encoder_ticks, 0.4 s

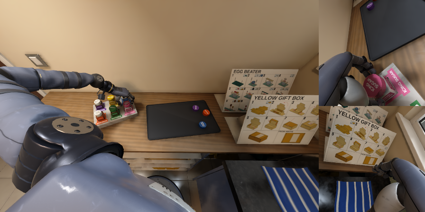R joints 58 105 -33 132 -86 73 -146, 378 -381 370, 0 0 -100, 100 0 0, 96, tips 15 -12 123, 21 106 124, 4 106 125, -13 107 122, -28 104 102. L joints 41 100 -73 102 133 -34 -68, 378 482 100, -1 0 -100, -76 65 1, 51, tips 15 -13 124, 23 -79 125, 6 -80 125, -10 -42 59, -22 -41 53. Torso joints 839. Base. Head 34 50. Camera 113 42 635, 53 35 -77, 55 -83 0
2710,3243,1677,3546,1065,2876,390,96,15,-12,123,21,106,124,4,106,125,-13,107,122,-28,104,102,2511,3188,1217,3209,3557,1661,1280,51,15,-13,124,23,-79,125,6,-80,125,-10,-42,59,-22,-41,53,839,0,0,2048,2429,2621

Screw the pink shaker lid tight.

2711,3245,1675,3547,1066,2874,388,96,15,-12,123,21,106,124,4,106,125,-13,107,122,-28,104,102,2340,3246,1316,3313,3315,1882,1739,52,15,-13,124,23,-80,125,6,-80,125,-10,-40,64,-21,-40,58,839,0,0,2048,2429,2621
